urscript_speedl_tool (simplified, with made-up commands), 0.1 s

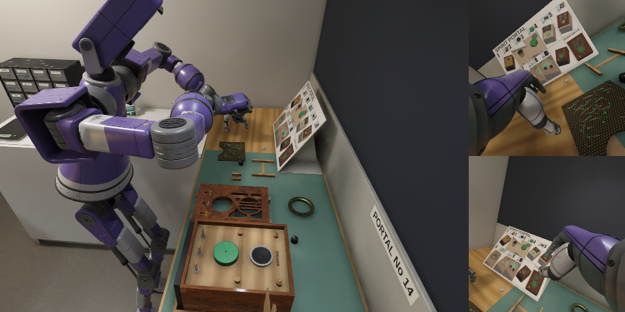R 45 451 900, 43 77 48, 83 -55 14, 12, tips 16 28 124, 16 66 125, 6 44 74, -10 40 66. L 27 663 1155, 22 97 -3, -97 22 -1, 54, tips 15 0 125, 15 -94 125, 6 -43 74, -10 -40 66. Base. Camera 1641, 1 58 81, 100 -2 0

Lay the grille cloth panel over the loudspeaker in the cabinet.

right: speedl(in_tool([0.086, -0.106, 0.192, 0.02, -0.11, -0.46]), a=5)
right: rq_move(210)
right: set_thumb([0.000, 0.000, 0.000])
right: set_index([0.000, 0.000, 0.000])
right: set_middle([0.000, 0.000, 0.000])
right: set_ring([0.000, 0.000, 0.000])
left: speedl(in_tool([0.003, -0.004, 0.004, 0.10, 0.26, -0.01]), a=5)
left: rq_move(113)
left: set_thumb([0.000, 0.000, 0.000])
left: set_index([0.000, 0.000, 0.000])
left: set_middle([0.000, 0.000, 0.000])
left: set_ring([0.000, 0.000, 0.000])
set_base([0.000, 0.000, 0.00])
